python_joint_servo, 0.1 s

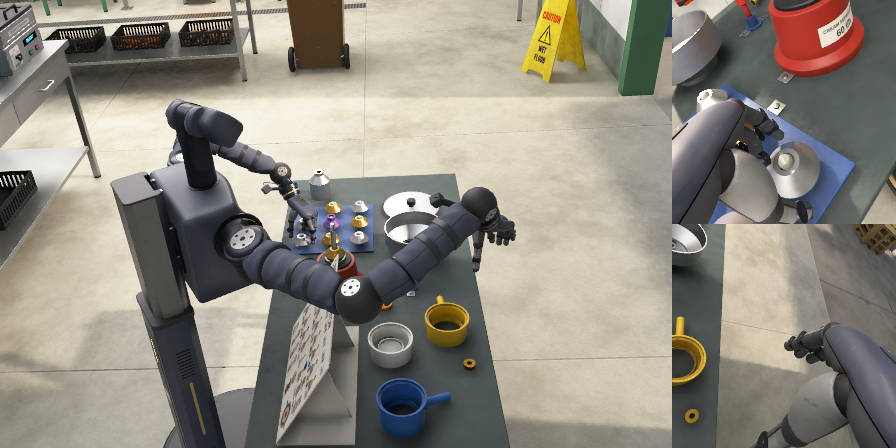R joints 109 75 -86 77 106 -80 -25, 537 -480 365, 0 0 -100, 87 50 0, 96, tips 15 -12 123, 21 106 124, 4 106 125, -13 107 122, -28 104 102. L joints 78 72 -111 103 125 -38 -53, 408 272 30, -22 -14 -97, -48 88 -1, 47, tips 15 -4 125, 15 -90 125, 6 -44 74, -10 -40 66, -21 -39 60. Torso joints 633. Base. Camera -336 -1480 1336, 37 74 -55, 87 -49 -7
right.servo_j([1.896, 1.310, -1.496, 1.351, 1.858, -1.390, -0.443])
right.gripper.move(0.096)
right.move_thumb(0.015, -0.012, 0.123)
right.move_index(0.021, 0.106, 0.124)
right.move_middle(0.004, 0.106, 0.125)
right.move_ring(-0.013, 0.107, 0.122)
right.move_little(-0.028, 0.104, 0.102)
left.servo_j([1.368, 1.259, -1.945, 1.804, 2.175, -0.669, -0.929])
left.gripper.move(0.047)
left.move_thumb(0.015, -0.004, 0.125)
left.move_index(0.015, -0.090, 0.125)
left.move_middle(0.006, -0.044, 0.074)
left.move_ring(-0.010, -0.040, 0.066)
left.move_little(-0.021, -0.039, 0.060)
torso.move(0.633)
base.move(0.000, 0.000, 0.000)

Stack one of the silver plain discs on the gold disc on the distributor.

right.servo_j([1.896, 1.311, -1.496, 1.352, 1.858, -1.390, -0.443])
left.servo_j([1.354, 1.253, -1.943, 1.795, 2.176, -0.659, -0.939])
left.gripper.move(0.048)
left.move_thumb(0.015, -0.005, 0.125)
